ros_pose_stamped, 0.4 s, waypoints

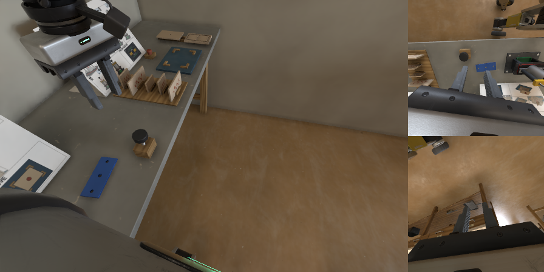R 298 -307 283, -5 -34 -94, 99 -15 0, 29. L 300 298 291, -1 0 -100, -99 15 1, 38. Base. Head 20 52. Camera 110 25 510, 58 21 -79, 34 -94 0
right_pose: {position: {x: 0.2981, y: -0.3075, z: 0.2827}, orientation: {x: 0.746, y: 0.643, z: -0.131, w: 0.112}}
right_gripper: {position: 0.0289}
left_pose: {position: {x: 0.3005, y: 0.2982, z: 0.2914}, orientation: {x: 0.653, y: -0.758, z: -0.003, w: 0.001}}
left_gripper: {position: 0.0379}
base: {forward: 0.0000, left: 0.0000, turn_left: 0.000}
head: {pan: 0.349, tilt: 0.907}

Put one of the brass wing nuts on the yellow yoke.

right_pose: {position: {x: 0.2989, y: -0.3064, z: 0.2834}, orientation: {x: 0.746, y: 0.643, z: -0.131, w: 0.113}}
left_pose: {position: {x: 0.3004, y: 0.2991, z: 0.2911}, orientation: {x: 0.653, y: -0.758, z: -0.002, w: 0.001}}
base: {forward: -0.0420, left: 0.0017, turn_left: -0.080}
head: {pan: 0.348, tilt: 0.906}
